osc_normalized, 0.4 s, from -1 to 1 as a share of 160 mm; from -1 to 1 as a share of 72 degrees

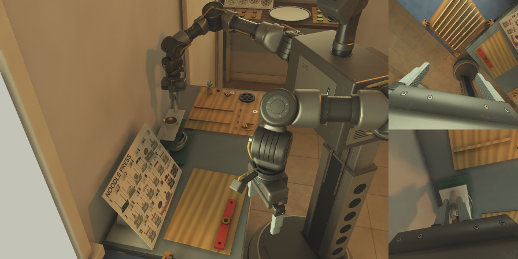R 497 -536 211, 0 0 -100, -87 48 0, 19. L 516 391 471, 0 0 -100, 0 -100 0, 110. Base. Camera 830 888 1168, -22 -76 -61, -95 31 -4

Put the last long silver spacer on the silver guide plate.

[0.003, 0.000, 0.009, 0.000, 0.000, 0.000, 0.42, 0.000, 0.000, 0.000, 0.000, 0.000, 0.000, -1.00, 0.000, 0.000, 0.000]
